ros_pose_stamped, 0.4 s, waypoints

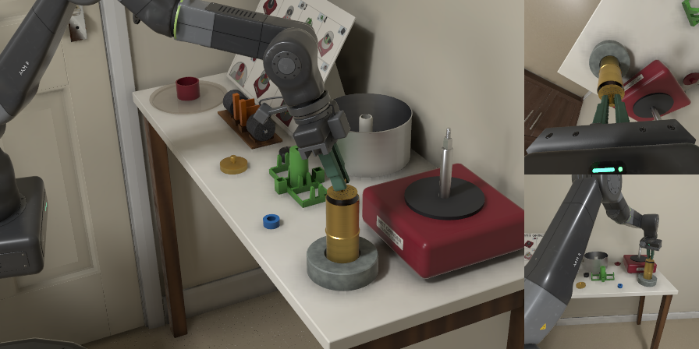R 700 -344 960, 31 -17 -94, 48 88 0, 11. Base. Camera 387 -1557 1683, 13 86 -49, 98 -17 -5
pose: {position: {x: 0.7003, y: -0.3441, z: 0.9601}, orientation: {x: 0.242, y: 0.953, z: -0.045, w: 0.174}}
gripper: {position: 0.0106}
base: {forward: 0.0000, left: 0.0000, turn_left: 0.000}

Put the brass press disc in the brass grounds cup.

pose: {position: {x: 0.7008, y: -0.3447, z: 0.9493}, orientation: {x: 0.242, y: 0.953, z: -0.045, w: 0.174}}
gripper: {position: 0.0000}
base: {forward: 0.0002, left: 0.0001, turn_left: 0.000}
